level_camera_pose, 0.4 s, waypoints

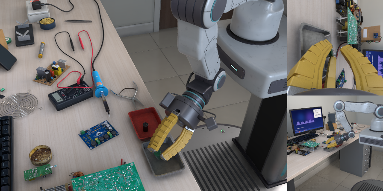R 35 602 497, -58 44 -68, -28 -90 -34, 22. Camera 645, 0 65 76, 100 0 0
R509651374442544432472410466022

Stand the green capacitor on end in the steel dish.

R509652375444550434468414461020
